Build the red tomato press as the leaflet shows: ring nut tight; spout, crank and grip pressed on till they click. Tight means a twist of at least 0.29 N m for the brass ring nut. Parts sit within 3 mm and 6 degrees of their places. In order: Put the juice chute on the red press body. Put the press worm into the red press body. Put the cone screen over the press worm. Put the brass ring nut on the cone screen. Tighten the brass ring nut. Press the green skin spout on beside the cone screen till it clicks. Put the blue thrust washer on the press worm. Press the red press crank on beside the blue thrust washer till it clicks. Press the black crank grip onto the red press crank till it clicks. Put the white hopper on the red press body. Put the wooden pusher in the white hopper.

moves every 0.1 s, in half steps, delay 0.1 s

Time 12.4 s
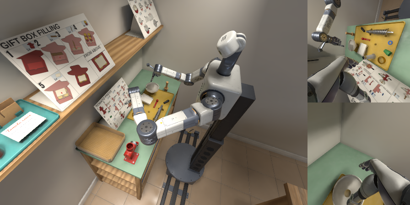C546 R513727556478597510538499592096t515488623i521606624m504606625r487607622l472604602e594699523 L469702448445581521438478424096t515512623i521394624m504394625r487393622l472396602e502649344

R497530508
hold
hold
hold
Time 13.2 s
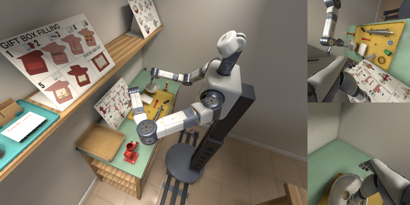C546 R512732557484598511540496592096t515488623i521606624m504606625r487607622l472604602e592699520 L469702447445581521438478424096t515512623i521394624m504394625r487393622l472396602e501649342

B500541500
B500552500
B500559500
B500564500
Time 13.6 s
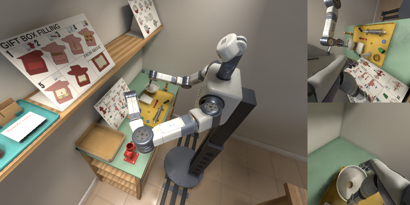C546 R506732540484598511540496592096t515488623i521606624m504606625r487607622l472604602e584699501 L463702430445581521439478424096t515512623i521394624m504394625r487393622l472396602e494649323

R501500502 B500564499
B500560499
B500552500
L502500504 B500542500
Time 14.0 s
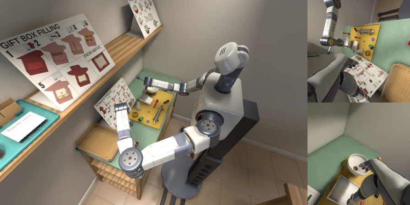C546 R496732515484598511540496592096t515488623i521606624m504606625r487607622l472604602e575699478 L453702406445581521438478424096t515512623i521394624m504394625r487393622l472396602e485649300

B500529500
B500515500
hold
hold
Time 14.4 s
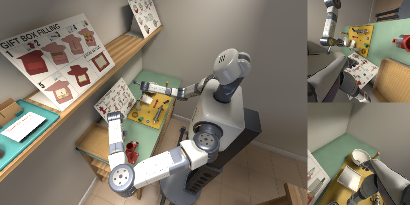C546 R492732505484598511540496592096t515488623i521606624m504606625r487607622l472604602e572699470 L449702395445581522438478424096t515512623i521394624m504394625r487393622l472396602e482649292

hold
hold
hold
hold
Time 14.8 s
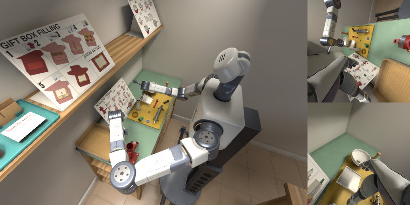C546 R493732506484598511540496592096t515488623i521606624m504606625r487607622l472604602e573699470 L450702397445581521438478425096t515512623i521394624m504394625r487393622l472396602e482649293

hold
hold
hold
hold
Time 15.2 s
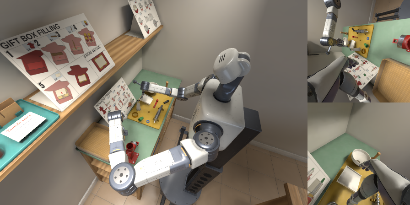C546 R493732506484598511540496592096t515488623i521606624m504606625r487607622l472604602e572699470 L449702396445581521438478424096t515512623i521394624m504394625r487393622l472396602e482649292

hold
hold
Rr500498500
Ri501500500m501500500r500475500l501490505
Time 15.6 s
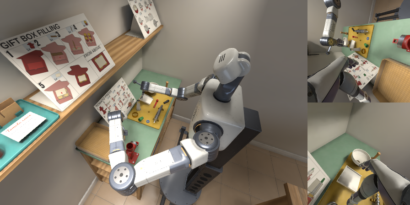C546 R492732506484598511540496592096t515488623i521606624m504606625r487607622l472604602e572699470 L449702396445581521438478424096t515512623i521394624m504394625r487393622l472396602e482649292

Ri502500500m502500500r501445484l504460505
Rr502440459l507438484
Ri502500500r502460446l506447458
Rl503474456
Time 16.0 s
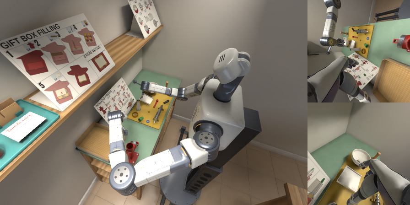C546 R493732506484598511540496592096t515488623i523605624m506606625r489546595l477552600e572699470 L449702396445581521438478424096t515512623i521394624m504394625r487393622l472396602e482649292

hold
Rr501500495l500500492
R500504500t500506501i500491501m500493500l501500495
R498516501t500512501i500485501m500488500r500500499
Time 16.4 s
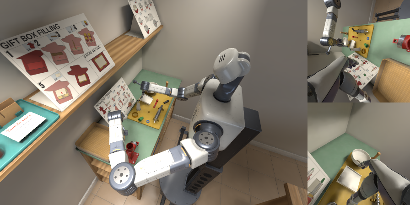C546 R493732506484598511540496592096t515488623i524605624m506606625r490540566l478538563e572699470 L449702396445581521438478424096t515512623i521394624m504394625r487393622l472396602e482649292

R498532501t500513501i500486501m500488500
R498548501t500513500i500489500m500488500
R496554502500498500500t500512500i500489500m500488500
R496558502t500513500i500489500m500488500
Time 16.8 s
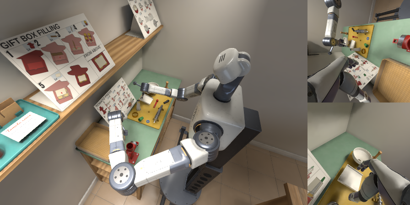C546 R492739506484598511540496592071t515503624i524588626m506591625r490540566l479539560e572700468 L449702396445581521438478424096t515512623i521394624m504394625r487393622l472396602e482649292

R496558502501498502500t500513500i500489500m500488500
R497558499t500511500i500488500m500488500
R498556501t500510500i500489500m500488500
R496550502t500509500i500494500m500495500
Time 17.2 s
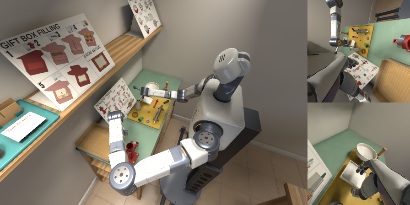C546 R491750506483598511539496592041t515518624i524573626m506576625r490540566l479539560e572701466 L449702396445581521438478424096t515512623i521394624m504394625r487393622l472396602e482649292

R496544502t500502500i500497500m501495500
R496538502500498500500t500503500
R497532504i500497499
R499524503t501509498i499495498m500495498r500500498l500501498
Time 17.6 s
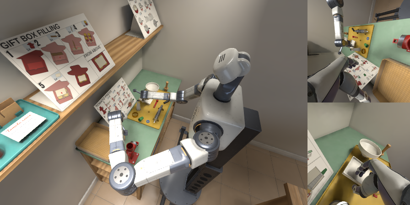C546 R491758507483598511538496592031t515523624i524569626m507569625r490540566l479539560e571702464 L449702396445581521438478424096t515512623i521394624m504394625r487393622l472396602e482649292

R498516501t500503499i500498499m500498499r500501500l500501499
Rt500499500i500502500m499500500r500500501
Rt499497501m500502501l500500501
R500500500i500502501
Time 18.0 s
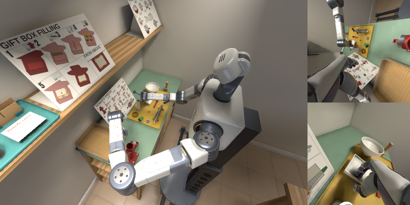C546 R490761507483598511538496592025t515527624i524567625m506567625r490540566l479539559e570702463 L449702396445581521438478424096t515512623i521394624m504394625r487393622l472396602e482649292

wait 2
R500502504
R499506512497502499500
R498506514
R499502507498502501500
